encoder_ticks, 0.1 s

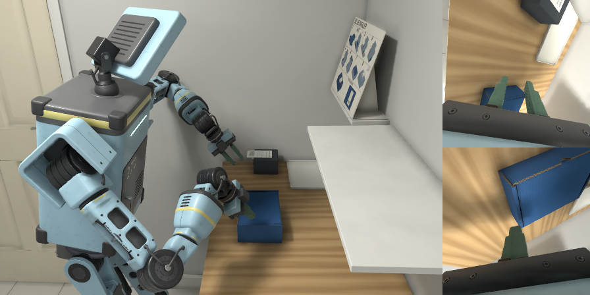R joints 50 18 -57 116 23 -87 70, 452 -5 134, 53 31 -79, -5 94 34, 0. L joints 109 85 -121 139 34 -60 -12, 385 366 156, 61 5 -79, 79 10 61, 32. Torso joints 501. Base. Camera 486 -1110 865, -10 91 -41, 100 9 -4
2618,2256,1402,3366,2306,1063,2845,0,3287,3020,667,3632,2431,1365,1913,32,501,0,0,2048

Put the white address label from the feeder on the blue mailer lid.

2653,2236,1459,3265,2454,1085,2782,0,3240,3112,652,3618,2252,1432,1936,32,501,0,0,2048
